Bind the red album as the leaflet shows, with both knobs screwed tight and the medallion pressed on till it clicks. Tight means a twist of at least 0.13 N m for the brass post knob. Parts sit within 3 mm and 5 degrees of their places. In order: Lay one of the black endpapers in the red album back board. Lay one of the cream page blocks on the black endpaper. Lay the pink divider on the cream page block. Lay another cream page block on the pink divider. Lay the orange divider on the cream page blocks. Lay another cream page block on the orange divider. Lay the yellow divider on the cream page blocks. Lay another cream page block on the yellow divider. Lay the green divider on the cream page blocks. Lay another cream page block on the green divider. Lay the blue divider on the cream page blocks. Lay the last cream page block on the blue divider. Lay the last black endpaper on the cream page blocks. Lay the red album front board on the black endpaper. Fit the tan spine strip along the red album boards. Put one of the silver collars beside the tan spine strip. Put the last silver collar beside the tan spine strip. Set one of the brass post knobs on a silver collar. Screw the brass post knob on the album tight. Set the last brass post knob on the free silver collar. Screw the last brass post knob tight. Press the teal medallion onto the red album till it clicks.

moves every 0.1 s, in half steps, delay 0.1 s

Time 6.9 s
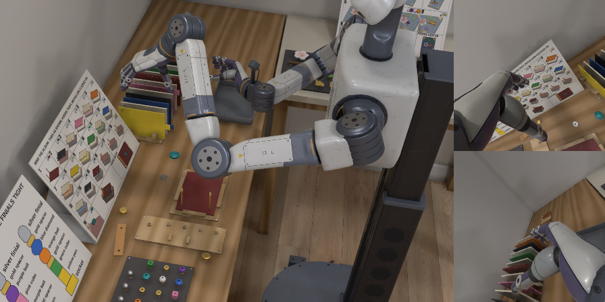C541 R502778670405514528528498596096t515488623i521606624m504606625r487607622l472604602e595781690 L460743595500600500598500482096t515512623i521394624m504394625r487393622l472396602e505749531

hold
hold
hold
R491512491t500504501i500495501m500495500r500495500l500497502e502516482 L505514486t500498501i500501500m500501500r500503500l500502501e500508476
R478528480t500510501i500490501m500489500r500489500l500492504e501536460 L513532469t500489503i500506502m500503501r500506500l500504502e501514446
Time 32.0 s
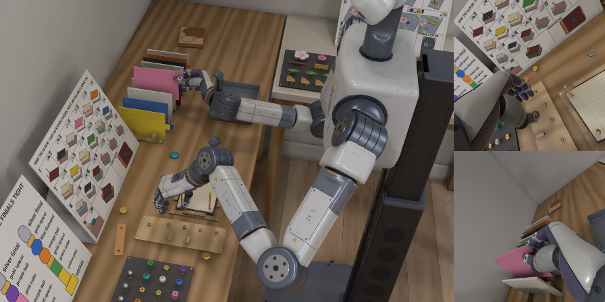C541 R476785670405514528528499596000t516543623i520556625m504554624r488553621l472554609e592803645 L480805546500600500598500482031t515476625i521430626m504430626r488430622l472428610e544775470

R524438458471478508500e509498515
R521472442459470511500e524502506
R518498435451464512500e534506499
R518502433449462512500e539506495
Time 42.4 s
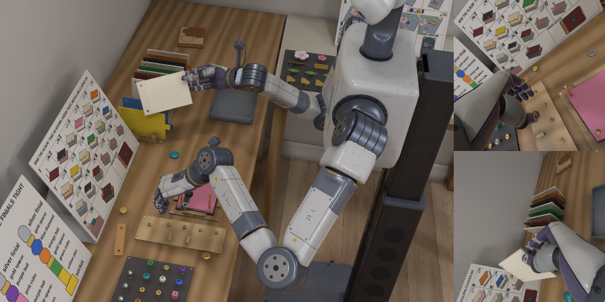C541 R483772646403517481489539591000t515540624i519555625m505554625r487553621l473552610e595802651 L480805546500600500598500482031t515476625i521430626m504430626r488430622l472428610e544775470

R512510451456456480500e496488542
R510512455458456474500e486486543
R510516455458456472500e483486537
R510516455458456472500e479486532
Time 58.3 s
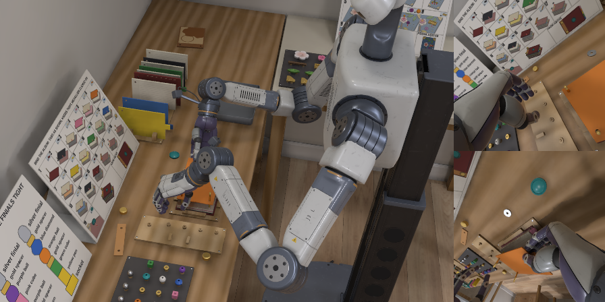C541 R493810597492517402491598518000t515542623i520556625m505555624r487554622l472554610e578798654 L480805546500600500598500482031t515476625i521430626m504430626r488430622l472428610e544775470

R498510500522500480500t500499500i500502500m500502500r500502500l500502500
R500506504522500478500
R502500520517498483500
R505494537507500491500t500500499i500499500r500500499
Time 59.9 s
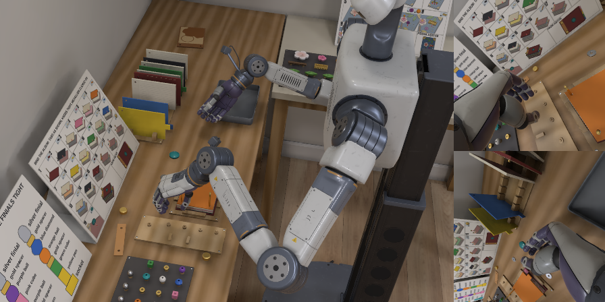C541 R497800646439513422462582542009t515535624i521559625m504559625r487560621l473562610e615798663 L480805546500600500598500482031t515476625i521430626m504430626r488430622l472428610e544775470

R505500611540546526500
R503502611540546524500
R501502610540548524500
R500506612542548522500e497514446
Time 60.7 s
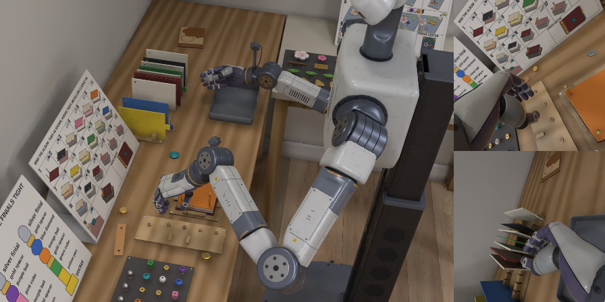C541 R497800692403515480486534593010t515535624i521559625m504559625r487560621l473562610e622802647 L480805546500600500598500482031t515476625i521430626m504430626r488430622l472428610e544775470

R477520606538550499500e370518407
R474520598536548499500e357504415
R470518574528538498500e363492430
R468514545520524498500e384482444
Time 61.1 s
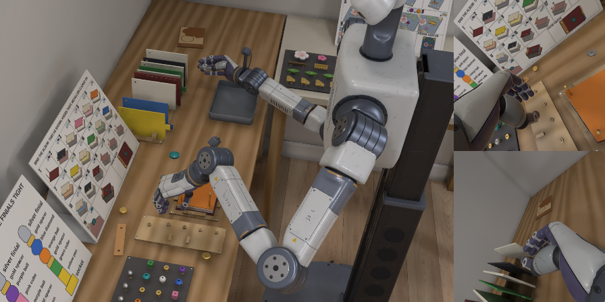C541 R494803715402515515517508598010t515535624i521559625m504559625r487560621l473562610e601805633 L480805546500600500598500482031t515476625i521430626m504430626r488430622l472428610e544775470

R476510518510514499500e425486463
Re462492481
hold
hold
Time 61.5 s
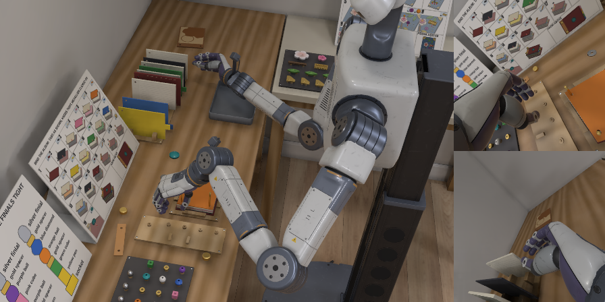C541 R490805722405514528528498596010t515535624i521559625m504559625r487560621l473562610e586803626 L480805546500600500598500482031t515476625i521430626m504430626r488430622l472428610e544775470

hold
R490502503
R480502504
R467502505e473492510
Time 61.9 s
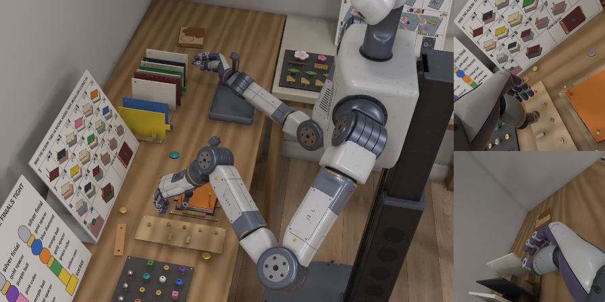C541 R490805722405514528528498596010t515535624i521559625m504559625r487560621l473562610e585803625 L480805546500600500598500482031t515476625i521430626m504430626r488430622l472428610e543775470

R461502505e469492513
R461502507
R467502507t500501500i500499500r500499500l500499500
R480502504t500505499i500497499m500499499e483494507
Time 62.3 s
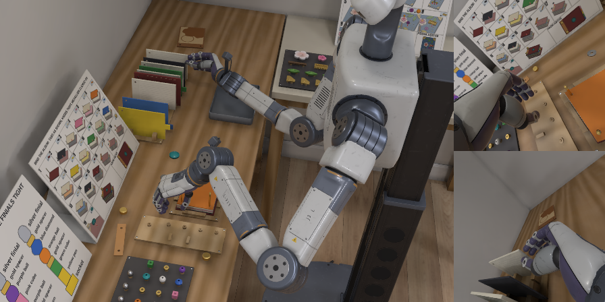C541 R483806723405514528528498596010t515535624i521559625m504559625r487560621l473562610e578801627 L480805546500600500598500482031t515476625i521430626m504430626r488430622l472428610e544775470

Rt500504500i500495500m500495500r500496500l500494500
R500500500t500504500i500495500r500495500l500494500
Ri500496500r500495500l500494500
Rt500501500i500499500m499500500r500493500l500494500
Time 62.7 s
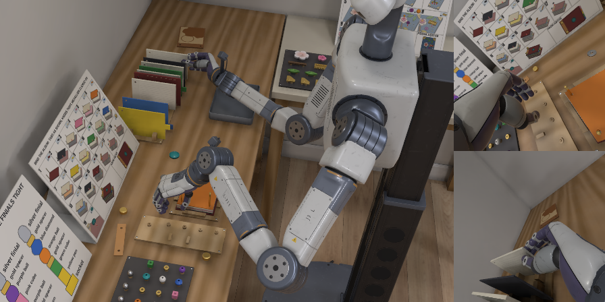C541 R480806724405514528528498596003t515538624i521556626m504556626r487556621l472558610e576800628 L480805546500600500598500482031t515476625i521430626m504430626r488430622l472428610e544775470

Rt501510496i500495498m500498498r501496500
Rt502520492i499490496m500495497r501497499
Rt503526488i499487494m500494497r501495498
R500494500t503524489
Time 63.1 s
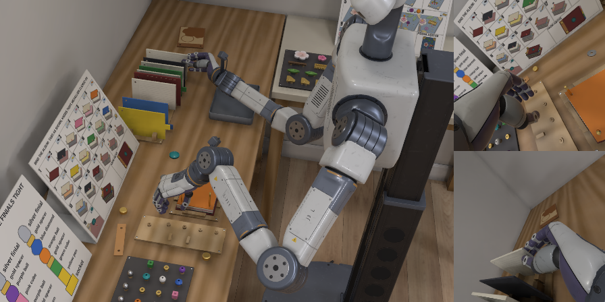C541 R480806724405514528528498596001t515539624i521554625m504555625r487554623l472552610e576800628 L480805546500600500598500482031t515476625i521430626m504430626r488430622l472428610e544775470

R500484500r501495498e520508520
R504456500t503523490r501494497e546514546
R510426499e566516574
R520392498r501495498e581510605
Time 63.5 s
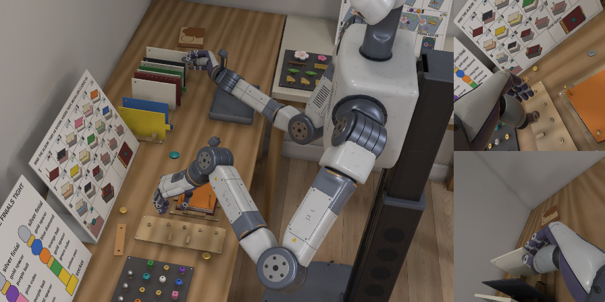C541 R481803724405514528528498596000t515540624i521554625m503554625r487554622l472552610e580802632 L480805546500600500598500482031t515476625i521430626m504430626r488430622l472428610e544775470

R529372490e584498626
R532374479494494501500i499485494r500499500e569488610
R529390460488486501500e549486579
R522430428474474500500e546490550
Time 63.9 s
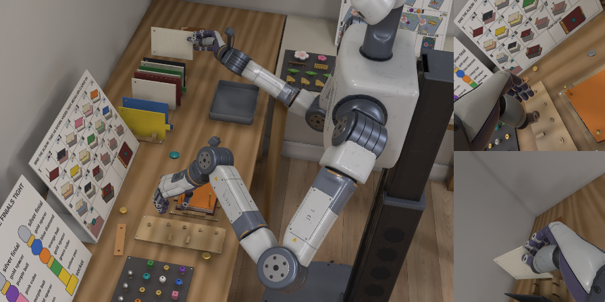C541 R486780722405514527528499596000t516540624i521555625m503553624r488551621l472552610e595802652 L480805546500600500598500482031t515476625i521430626m504430626r488430622l472428610e544775470

R515466397464462499500e549492536
R511492376454454500500t501523490r501497499e552492529
R509498372452452500500e546490526
R507502374452452498500e534488527
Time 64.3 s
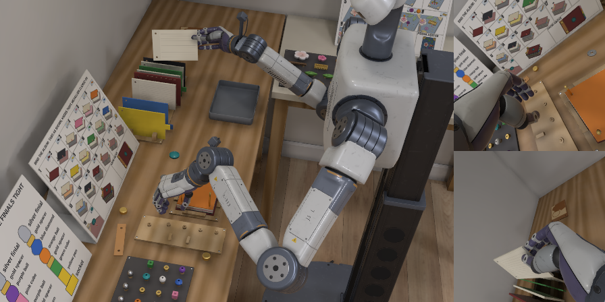C541 R489771703402518503506521598000t516540624i521555626m503553624r488552622l472552610e604800660 L480805546500600500598500482031t515476625i521430626m504430626r488430622l472428610e544775470

R504506378452452494500e524488530
R504508388453454486500e507484537
R503510396454454478500
R501510398456454474500e480476550
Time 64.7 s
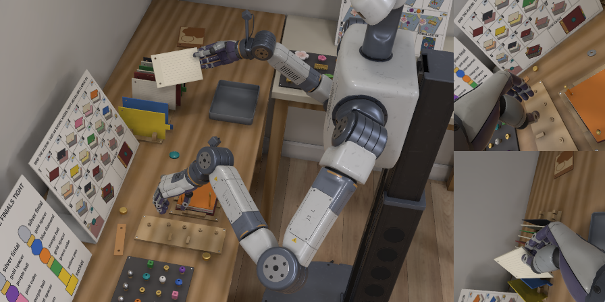C541 R490773678407517467480551583000t516540624i521555626m503553624r488551622l472552610e608798665 L480805546500600500598500482031t515476625i521430626m504430626r488430622l472428610e543775470

R501514400456454472500e472478548
R498516402456456472500e463482533
R498518402458456472500
R497522399464458475500
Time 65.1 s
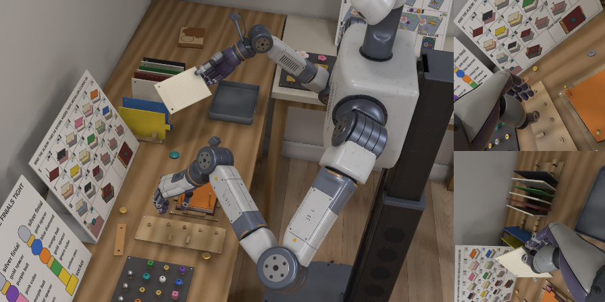C541 R492776654428518433470580553000t516540624i521555626m503553624r488551622l472552610e602794673 L480805546500600500598500482031t515476625i521430626m504430626r488430622l472428610e544775470

R495530395470458475500
R493538393480460476500
R493546389486460479500
R494550387490462479500
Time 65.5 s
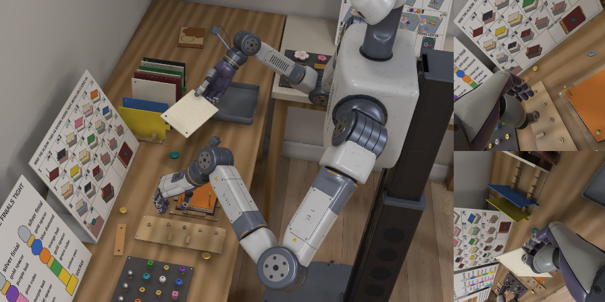C541 R492781635450514415473591531000t516540624i521555626m503553624r488551622l472552610e595794672 L480805546500600500598500482031t515476625i521430626m504430626r488430622l472428610e544775470

R496552387490462479500
R496550387490462479500
R495550389490462479500
R496542409491470483500
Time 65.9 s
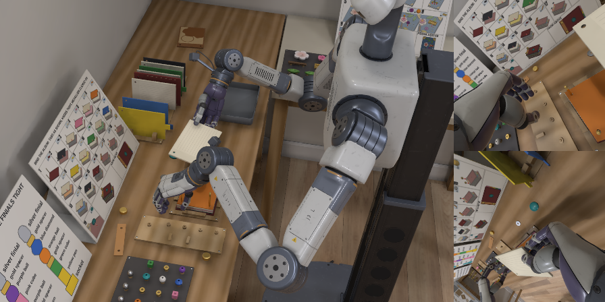C541 R492791612476513404480596518000t516540624i521555626m503553624r488551622l472552610e584796665 L480805546500600500598500482031t515476625i521430626m504430626r488430622l472428610e543775470

R498532432495478488500
R499516462497488494500t500522490m501496499
R499506486
hold
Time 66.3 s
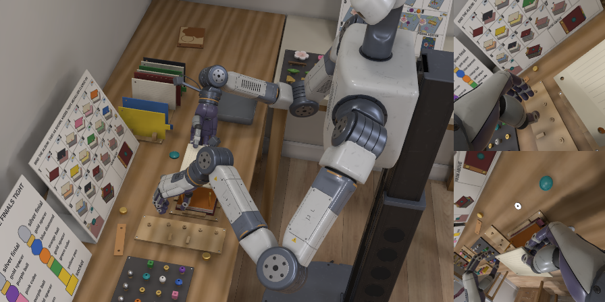C541 R492798597493510401486598511000t516540624i521555626m504554624r488551622l472552610e577796659 L480805546500600500598500482031t515476625i521430626m504430626r488430622l472428610e544775470

hold
hold
R500504500502500498500
R502510498
R502516498502500496500
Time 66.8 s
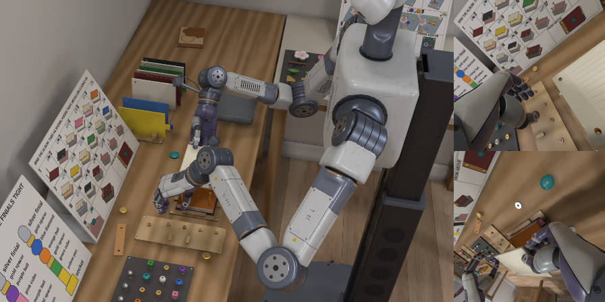C541 R492798597493510401486598511000t516540624i521555626m504554625r488552622l472552610e576796659 L480805546500600500598500482031t515476625i521430626m504430626r488430622l472428610e544775470

R502520498503500494500
R502516498
R500514498502500498500
R500516498
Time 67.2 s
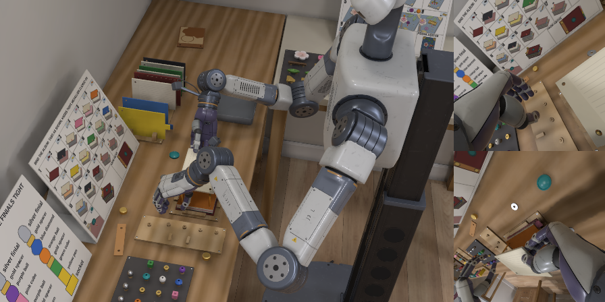C541 R493801597493512401489599513000t516540624i521555626m504554625r488552622l472552610e576796658 L480805546500600500598500482031t515476625i521430626m504430626r488430622l472428610e544775470

R500518500
R500516500
R500512502
hold
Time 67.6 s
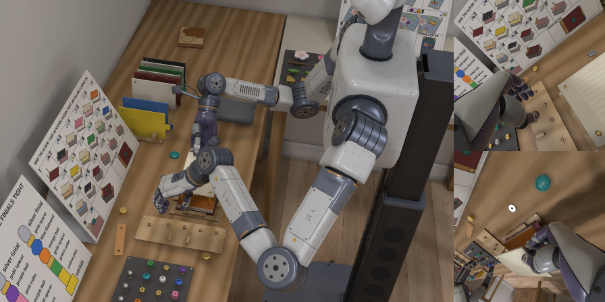C541 R493805597493512401489599513000t516540624i521555626m504554625r488552622l472552610e577796658 L480805546500600500598500482031t515476625i521430626m504430626r488430622l472428610e544775470

hold
R500500500
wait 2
R500510500
R500522500t499517493i499488495m500497499
